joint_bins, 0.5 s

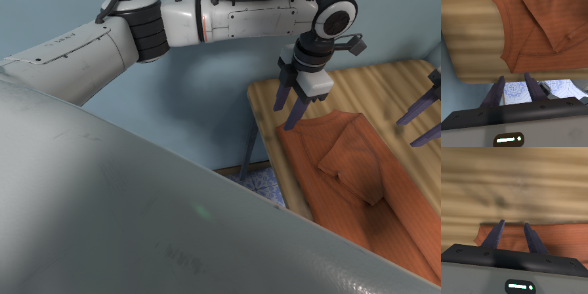R joints 84 24 -87 49 -96 88 -98, 617 -249 876, -1 -2 -100, -84 -54 2, 56. L joints 78 14 -81 76 77 -94 15, 511 50 875, -1 1 -100, -71 -71 0, 56. Torso joints 357. Base. Head 29 60. Camera 128 32 1308, 44 24 -87, 48 -88 0

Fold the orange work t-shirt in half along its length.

128 133 128 134 128 127 131 111 130 102 127 104 126 129 113 111 128 128 128 144 128 128
